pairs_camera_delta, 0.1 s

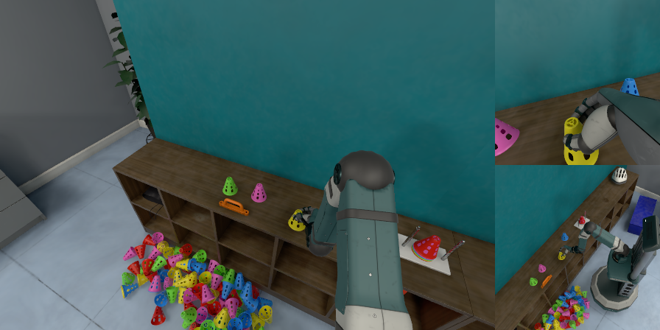R 217 205 927, -46 7 88, 81 -37 45, 30, tips 15 25 124, 21 67 125, 4 72 126. Base. Camera 834, 0 -76 -65

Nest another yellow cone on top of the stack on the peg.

position x=+3 y=-33 z=-29 rotation rx=+0.1 ry=+0.0 rz=+0.0 grip=-15 thumb thumb_x=+1 thumb_y=+7 thumb_z=-1 index index_x=+0 index_y=-4 index_z=-1 middle middle_x=+0 middle_y=-4 middle_z=-1 | base forward=+0 left=+0 turn_left=+0.0
